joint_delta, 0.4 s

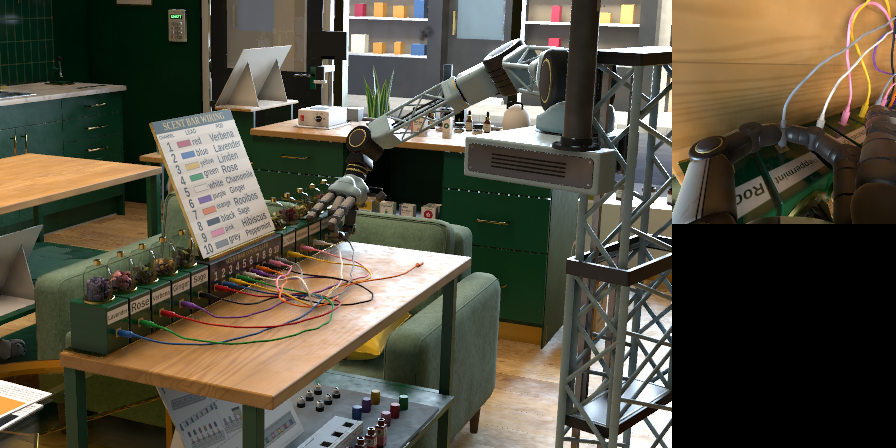R joints 46 88 57 73 -40 58 -103, 794 -76 920, -9 51 -85, -25 82 52, 3, tips 0 -15 158, 30 112 168, 0 11 161, -30 119 162. Torso joints 753. Base. Camera -1015 1937 1569, 65 -73 -22, -74 -67 2

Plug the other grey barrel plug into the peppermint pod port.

R491502500487500504500497t500516490i500489507m500474482r500492506 B500500500
